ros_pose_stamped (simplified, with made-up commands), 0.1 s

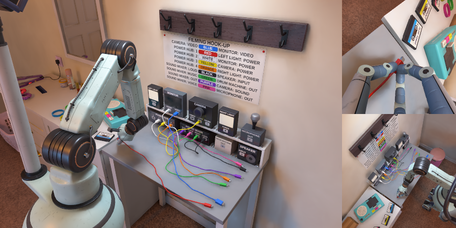R 388 279 59, 8 70 -71, 91 24 34, 2, tips 0 -11 144, 3 2 141, -9 9 146. Base. Camera -289 -666 863, 65 56 -51, 64 -77 -4
pose: {position: {x: 0.3878, y: 0.2793, z: 0.0586}, orientation: {x: -0.514, y: -0.769, z: -0.337, w: 0.175}}
gripper: {position: 0.0024}
thumb: {thumb_x: 0.0000, thumb_y: -0.0115, thumb_z: 0.1443}
index: {index_x: 0.0027, index_y: 0.0018, index_z: 0.1411}
middle: {middle_x: -0.0095, middle_y: 0.0087, middle_z: 0.1460}
base: {forward: 0.0000, left: 0.0000, turn_left: 0.000}

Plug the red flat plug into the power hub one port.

pose: {position: {x: 0.4097, y: 0.2818, z: 0.0611}, orientation: {x: -0.572, y: -0.727, z: -0.350, w: 0.147}}
gripper: {position: 0.0000}
thumb: {thumb_x: 0.0000, thumb_y: -0.0070, thumb_z: 0.1425}
index: {index_x: 0.0019, index_y: 0.0010, index_z: 0.1405}
middle: {middle_x: -0.0004, middle_y: 0.0002, middle_z: 0.1395}
base: {forward: 0.0003, left: 0.0000, turn_left: 0.000}
